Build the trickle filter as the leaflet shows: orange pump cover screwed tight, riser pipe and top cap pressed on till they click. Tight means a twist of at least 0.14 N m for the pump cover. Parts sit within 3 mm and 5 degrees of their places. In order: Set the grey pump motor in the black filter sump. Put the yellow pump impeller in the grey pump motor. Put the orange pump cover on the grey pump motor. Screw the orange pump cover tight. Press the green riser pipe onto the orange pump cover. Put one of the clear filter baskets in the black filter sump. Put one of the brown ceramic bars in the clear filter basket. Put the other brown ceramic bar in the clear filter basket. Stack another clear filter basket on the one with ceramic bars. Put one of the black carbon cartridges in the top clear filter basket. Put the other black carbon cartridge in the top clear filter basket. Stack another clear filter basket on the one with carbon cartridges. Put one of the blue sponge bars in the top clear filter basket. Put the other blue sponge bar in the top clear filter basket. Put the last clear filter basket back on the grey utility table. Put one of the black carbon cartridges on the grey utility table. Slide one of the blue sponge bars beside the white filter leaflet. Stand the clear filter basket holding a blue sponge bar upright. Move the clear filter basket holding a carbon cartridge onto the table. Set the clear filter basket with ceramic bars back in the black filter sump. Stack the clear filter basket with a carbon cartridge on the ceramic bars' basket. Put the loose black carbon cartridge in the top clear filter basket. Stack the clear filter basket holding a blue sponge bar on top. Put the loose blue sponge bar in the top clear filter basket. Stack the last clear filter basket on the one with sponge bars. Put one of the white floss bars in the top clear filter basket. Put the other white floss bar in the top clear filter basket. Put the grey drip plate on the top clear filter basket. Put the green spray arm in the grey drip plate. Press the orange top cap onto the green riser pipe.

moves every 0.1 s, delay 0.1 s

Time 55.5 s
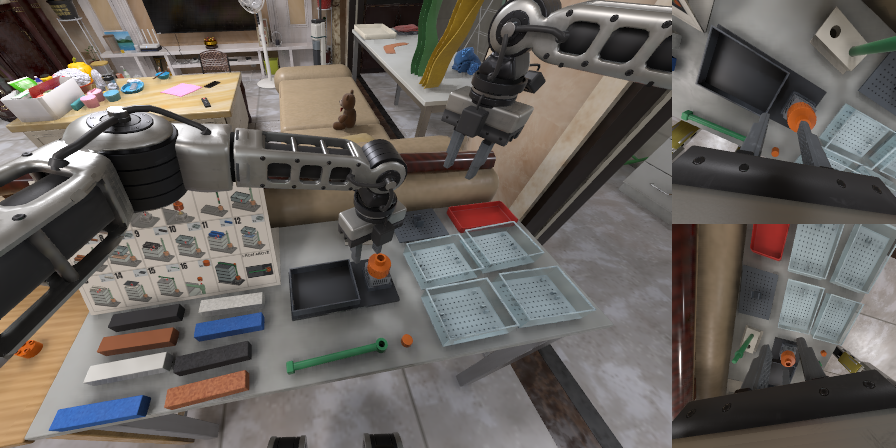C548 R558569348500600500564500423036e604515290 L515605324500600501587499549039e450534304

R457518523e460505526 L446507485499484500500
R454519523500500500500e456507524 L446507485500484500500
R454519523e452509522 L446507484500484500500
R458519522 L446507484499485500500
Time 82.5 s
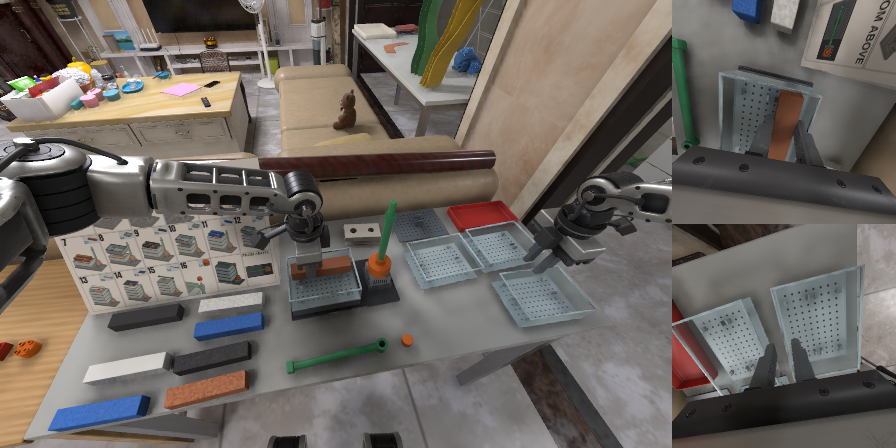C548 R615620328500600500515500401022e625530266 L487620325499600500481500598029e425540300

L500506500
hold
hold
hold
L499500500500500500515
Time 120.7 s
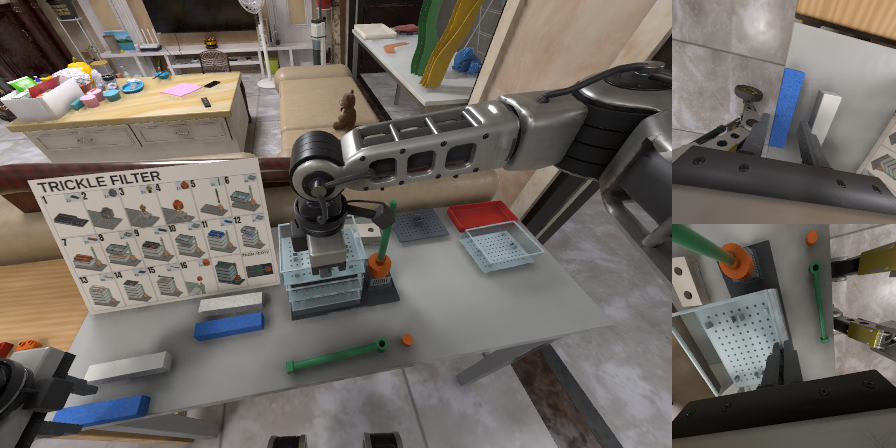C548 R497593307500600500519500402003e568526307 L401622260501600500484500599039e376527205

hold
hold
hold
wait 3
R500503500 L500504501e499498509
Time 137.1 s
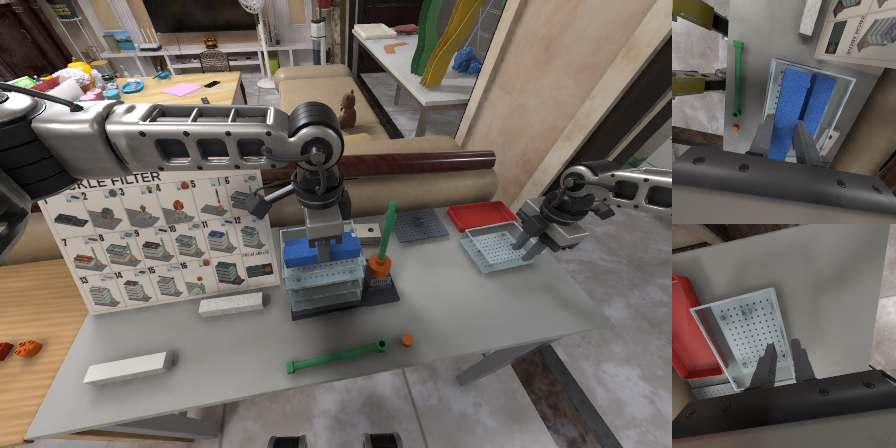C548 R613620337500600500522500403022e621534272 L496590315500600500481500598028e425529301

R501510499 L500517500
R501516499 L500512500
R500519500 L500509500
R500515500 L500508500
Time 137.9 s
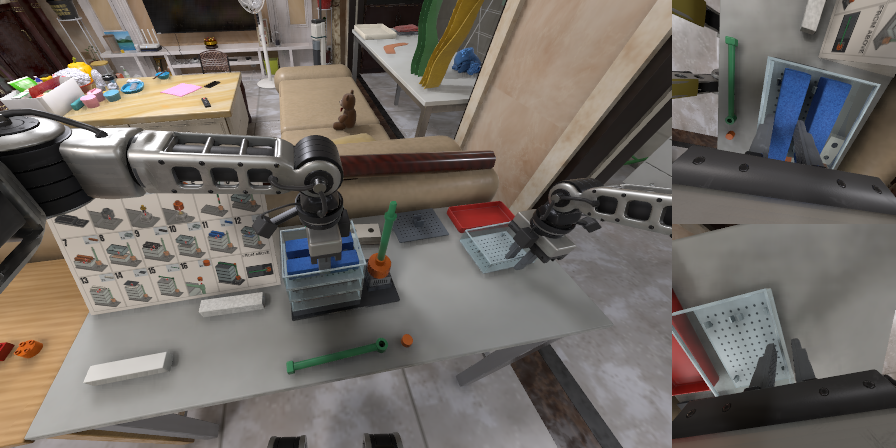C548 R613629336500600500522500403022e619538275 L496599315500600500481500598028e426535301

R500499500500500500478
hold
hold
hold
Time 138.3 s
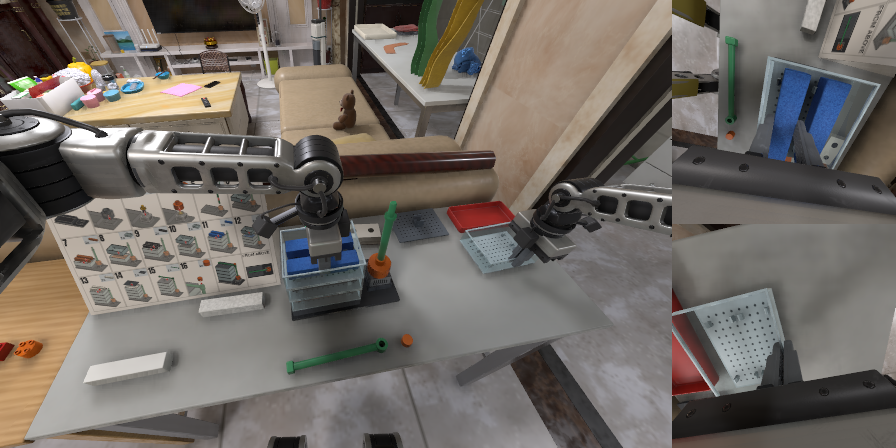C548 R613629336500600500522500403003e619538274 L496599315500600500481500598028e426535301

hold
R500496500
R500491500
R500482501
R499475500
R500472500
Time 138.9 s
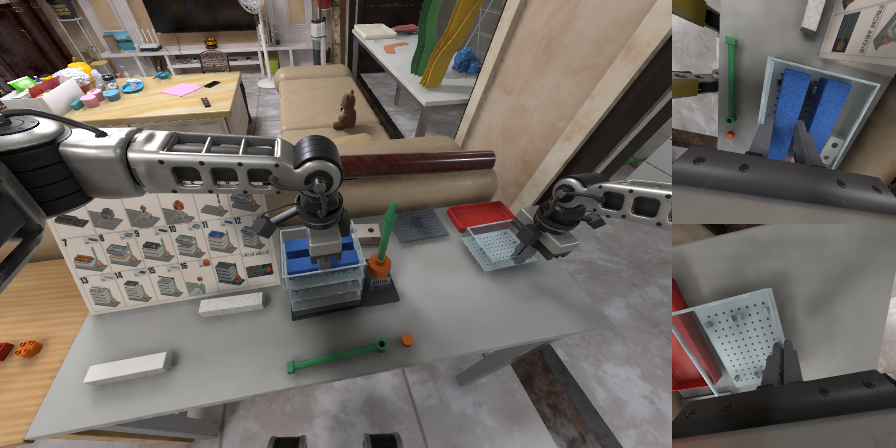C548 R613625336500600500522500403003e620536273 L496599315500600500481500598028e426535301

R500473500
R500480500
R500488500
R500494500
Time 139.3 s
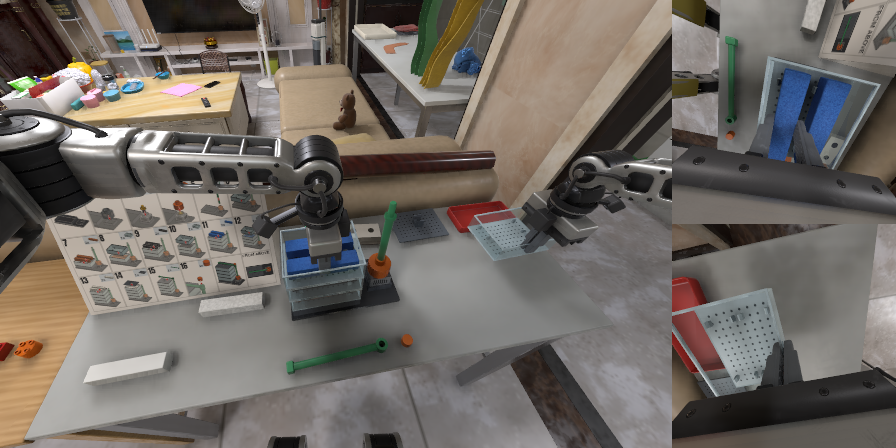C548 R613614336500600500522500403003e622532270 L496599315500600500481500598028e426535301

hold
hold
hold
R500500500501500500500
R499500501 L500500500500499500515
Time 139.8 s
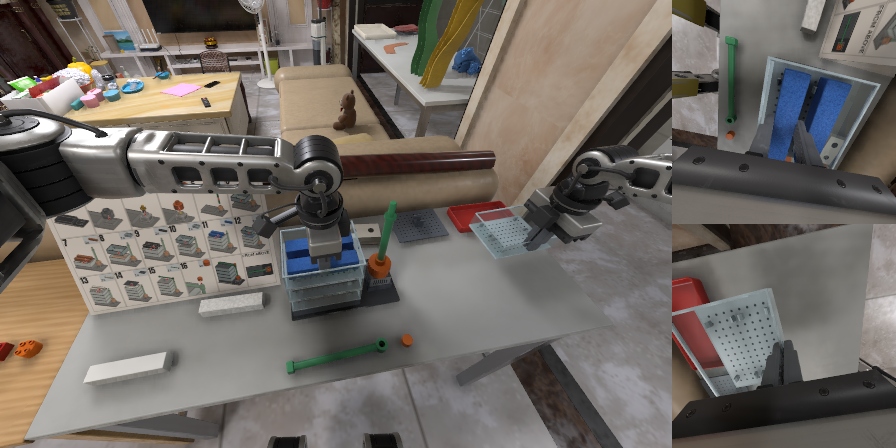C548 R613613336500600500522500403003e623531270 L496599315500600500481500598028e426535301

R495497503
R489492507 L500499500500500500493
R478484513 L500494500
R468478518e490490517 L500487500
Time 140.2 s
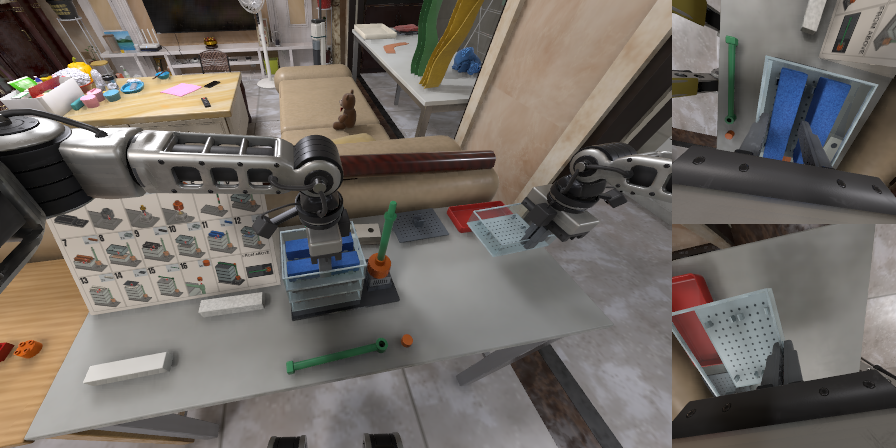C548 R611611338500600500522500403003e622531271 L496599315500600500481500598041e426534301

R461473521 L500477500
R458471521 L497471499
R455472518 L488479495
R452476513 L477492491500500500505
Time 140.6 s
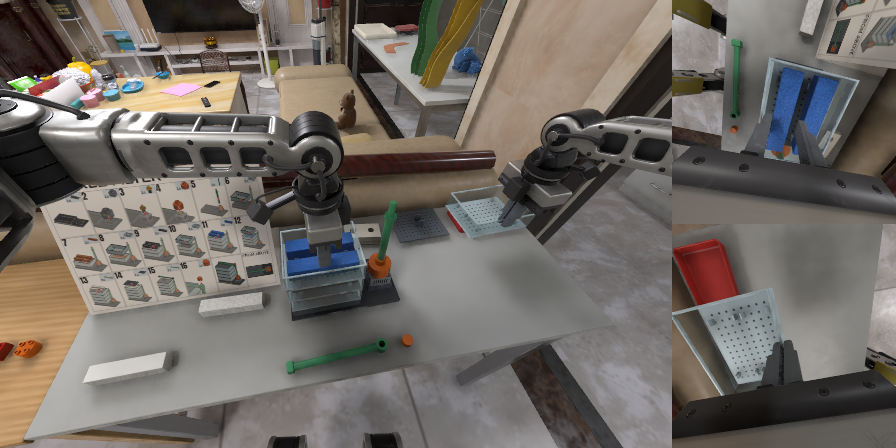C548 R595600346500600500522500403003e616527279 L496590315500600500481500598034e425530301

R448480506500501500500 L466501486
R446483500 L458504482
R446487493e484490514 L453506480
R446490489 L452505479
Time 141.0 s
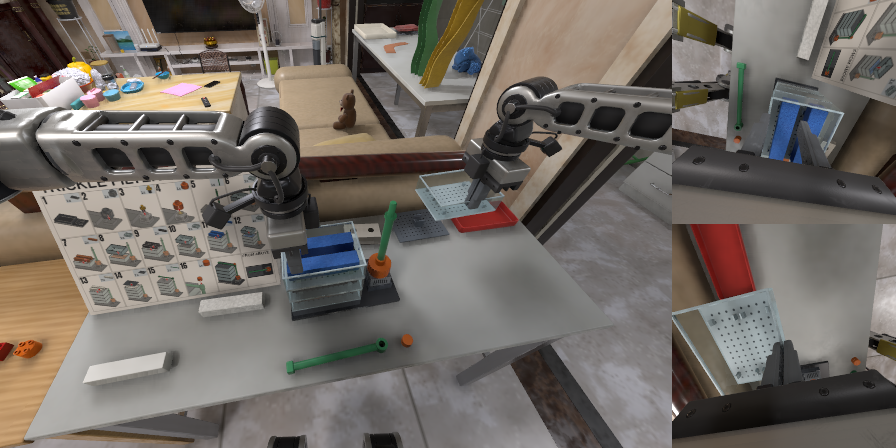C548 R573591349501600500521500402003e608524287 L482588309500600501481499598039e411529295

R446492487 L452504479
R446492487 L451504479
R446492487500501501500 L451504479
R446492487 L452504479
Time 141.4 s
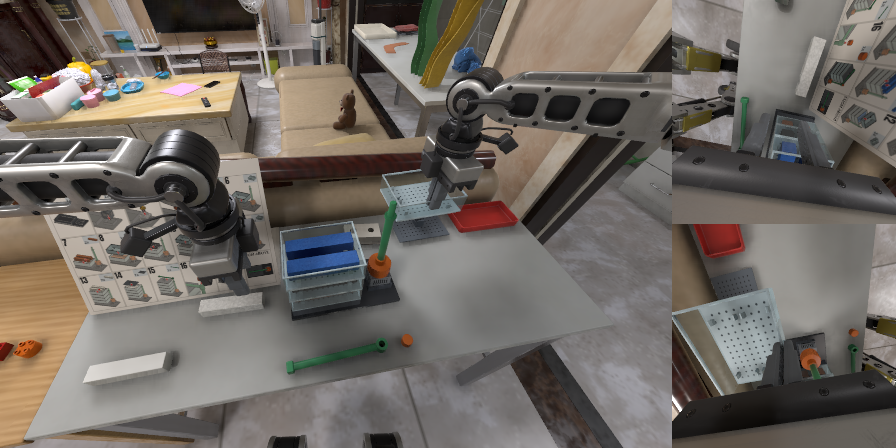C548 R549588344501600500521500402003e600521294 L461590300501600501481499598039e392530280

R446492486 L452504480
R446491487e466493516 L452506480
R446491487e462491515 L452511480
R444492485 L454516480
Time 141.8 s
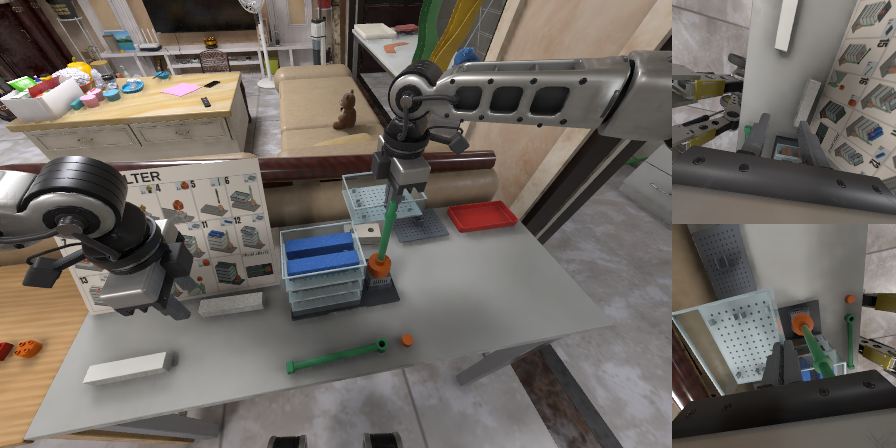C548 R527584338501600500520500402003e587518301 L440592291501600501481499598039e377530256

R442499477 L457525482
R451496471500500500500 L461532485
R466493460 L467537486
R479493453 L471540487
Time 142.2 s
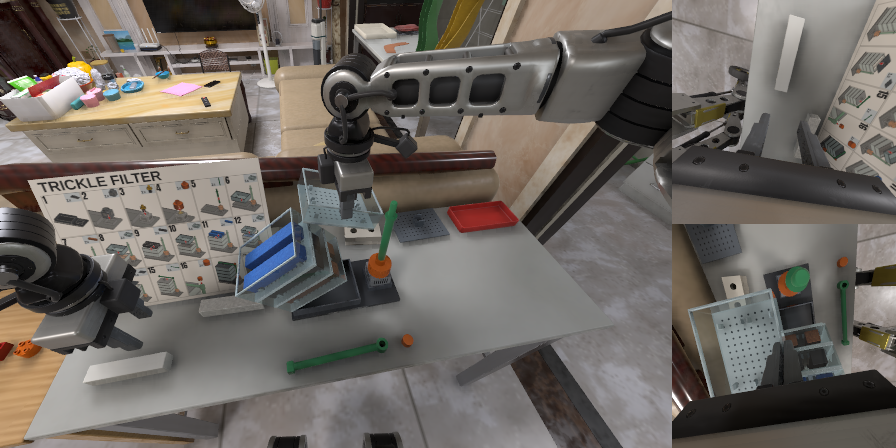C548 R504581329500600500520500402003e572516305 L422603284501600500481500598039e373530234

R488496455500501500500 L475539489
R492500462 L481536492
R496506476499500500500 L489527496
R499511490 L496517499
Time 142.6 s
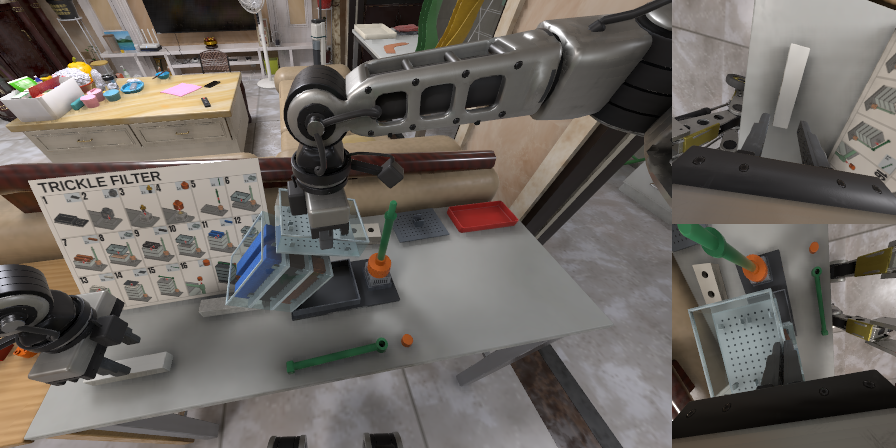C548 R497579310500600501519501402003e569513305 L411619279500600500481500598039e372530229

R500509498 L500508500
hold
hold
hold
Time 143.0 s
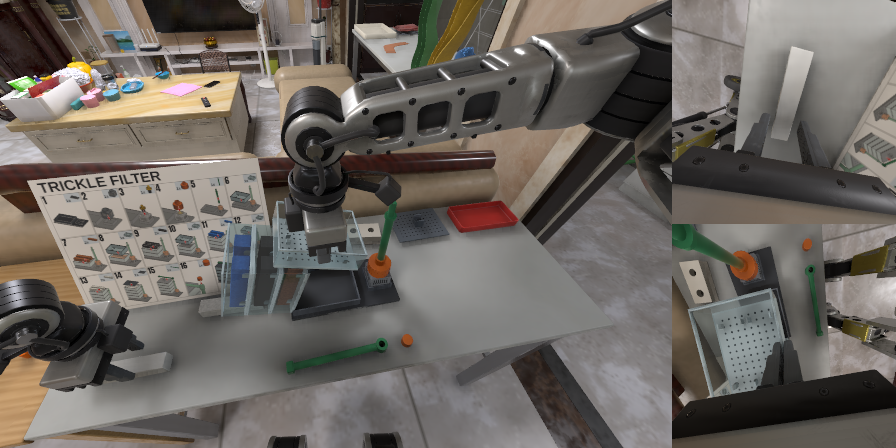C548 R497582307500600500519500402003e568514306 L410624278500600501481500598039e372530230

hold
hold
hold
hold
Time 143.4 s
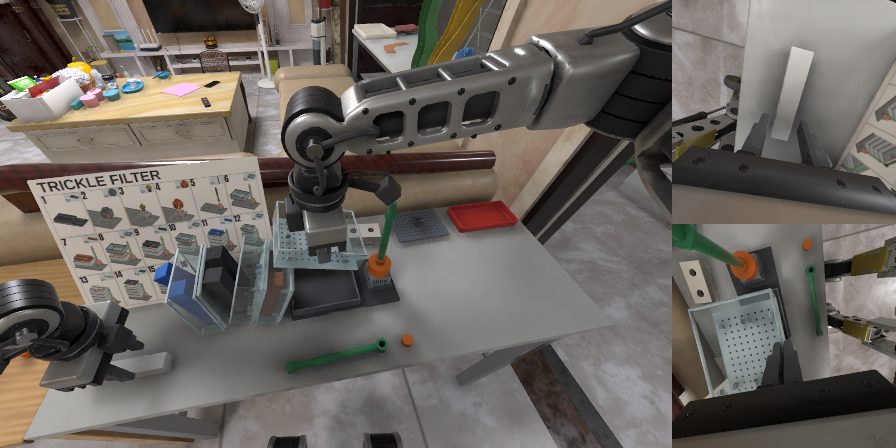C548 R497582307500600500519500402003e568514306 L410624278500600500481500598039e372530230

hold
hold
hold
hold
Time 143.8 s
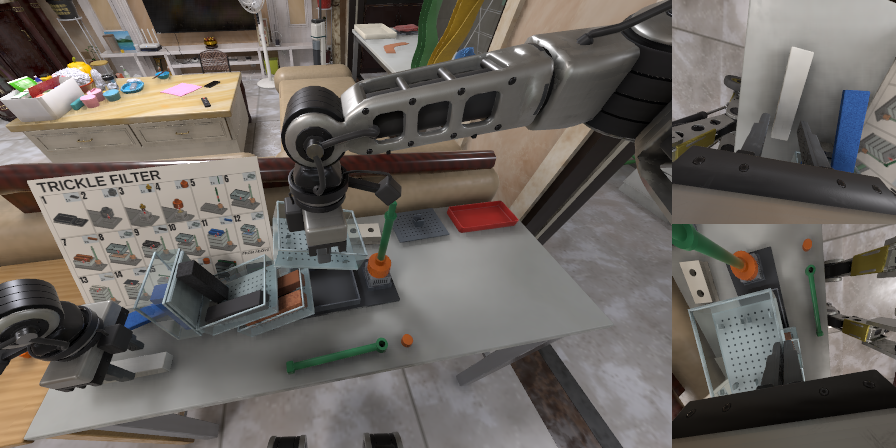C548 R497582307500600500519500402003e568514306 L410624278500600501481500598039e372530230

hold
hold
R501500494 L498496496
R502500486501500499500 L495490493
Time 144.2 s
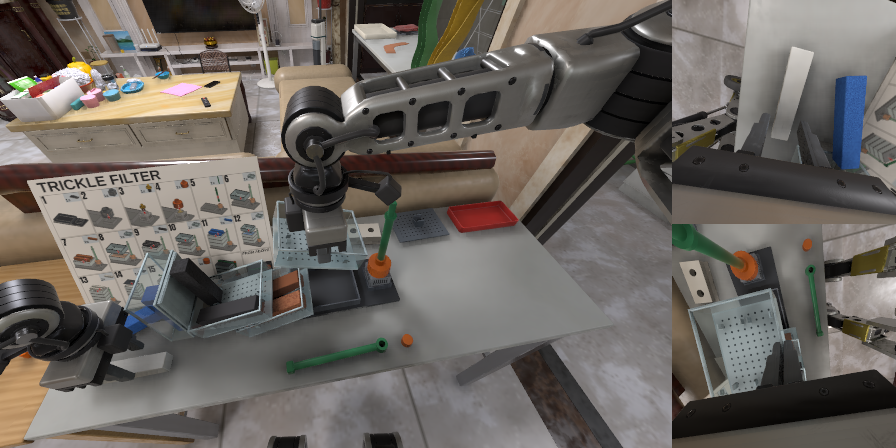C548 R497582307500600500519500402003e568514306 L410624278500600501481500598039e372530230

R505500474501500498500e500493499 L491478493
R509501464500500497500e498490498 L488467497500500500507e502493472
R521503462500500497500e507492497 L488458504e503496475
R533505465501500496500 L491452510499501502500e502500485
